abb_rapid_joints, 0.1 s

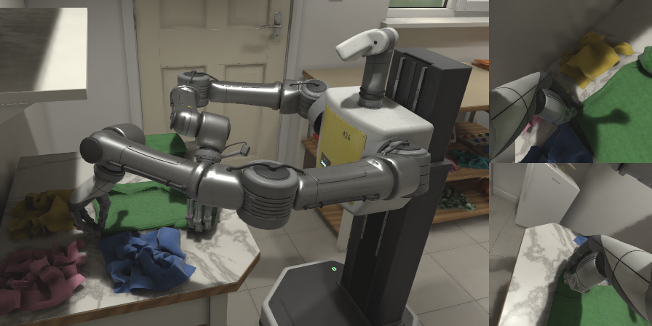R joints 85 40 -67 104 -103 56 -157, 526 92 817, 4 8 -100, 47 88 9, 6, tips 18 45 130, 24 65 133, 6 68 134, -11 68 132. L joints 92 36 -72 56 -101 73 -144, 775 60 830, -17 2 -99, -98 8 17, 0, tips 18 -48 133, 25 -61 136, 6 -55 133, -11 -53 132. Torso joints 478. Base. Camera 730 913 1457, -29 -82 -49, -95 31 5
T_ROB_R: MoveAbsJ [84.7,40.2,-66.6,104.3,-102.6,55.5,-156.5], vmax, fine, tool0;
T_ROB_R: g_MoveTo 5.8;
T_ROB_R: Set_thumb [17.9,44.5,130.3];
T_ROB_R: Set_index [23.8,64.7,133.3];
T_ROB_R: Set_middle [6.3,68.3,133.9];
T_ROB_R: Set_ring [-11.1,68.0,131.6];
T_ROB_L: MoveAbsJ [92.1,35.7,-72.4,56.4,-101.1,73.0,-143.9], vmax, fine, tool0;
T_ROB_L: g_MoveTo 0.0;
T_ROB_L: Set_thumb [18.3,-48.4,132.7];
T_ROB_L: Set_index [25.1,-61.0,136.3];
T_ROB_L: Set_middle [6.0,-54.9,133.3];
T_ROB_L: Set_ring [-11.0,-53.0,131.6];
Set_torso [477.9];
Set_base [0.0,0.0,0.0];

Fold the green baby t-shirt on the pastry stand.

T_ROB_R: MoveAbsJ [84.5,40.1,-66.7,104.3,-102.9,55.4,-156.5], vmax, fine, tool0;
T_ROB_R: g_MoveTo 9.4;
T_ROB_R: Set_thumb [15.8,40.1,131.9];
T_ROB_R: Set_index [24.1,65.6,133.7];
T_ROB_R: Set_middle [6.3,67.5,134.0];
T_ROB_R: Set_ring [-11.1,65.0,131.6];
T_ROB_L: Set_thumb [19.3,-62.6,126.6];
T_ROB_L: Set_index [22.3,-46.2,130.4];
T_ROB_L: Set_middle [6.0,-54.1,133.2];
